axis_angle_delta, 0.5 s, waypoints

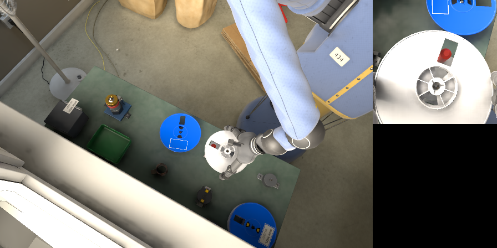R 667 -106 875, 16 -32 -93, -83 -55 5, 152, tips 0 -98 173, 15 97 174, -15 99 172. Base. Camera 958 -81 1742, -28 -24 -93, -72 70 4

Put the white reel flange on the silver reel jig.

position: 0.0 0.0 -4.8; rotation: -0.92 -0.40 0.04 0.8; thumb: 0.0 1.2 0.5; index: 0.0 -0.8 0.3; middle: 0.0 -1.3 0.5
base: 0.0 0.0 0.0
